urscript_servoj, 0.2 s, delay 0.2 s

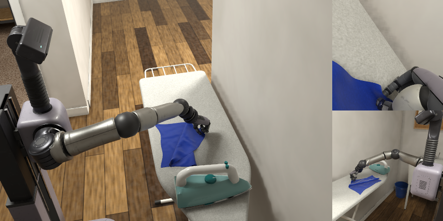R joints 105 3 52 58 93 42 -126, 658 53 889, 0 0 -100, 99 14 0, 0, tips 13 34 102, 14 46 103, 5 37 53, -8 35 48. Torso joints 723. Camera 375 -1094 1892, 9 80 -59, 99 -16 -6
servoj([1.8368, 0.0465, 0.9145, 1.0130, 1.6233, 0.7380, -2.1949])
rq_move(255)
set_thumb([0.013, 0.034, 0.102])
set_index([0.014, 0.046, 0.103])
set_middle([0.005, 0.037, 0.053])
set_ring([-0.008, 0.035, 0.048])
set_torso([0.723])

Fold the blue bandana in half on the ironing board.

servoj([1.8685, 0.0703, 0.8926, 1.1015, 1.5903, 0.7259, -2.1238])
set_thumb([0.014, 0.038, 0.101])
set_index([0.015, 0.041, 0.102])
set_ring([-0.008, 0.036, 0.047])
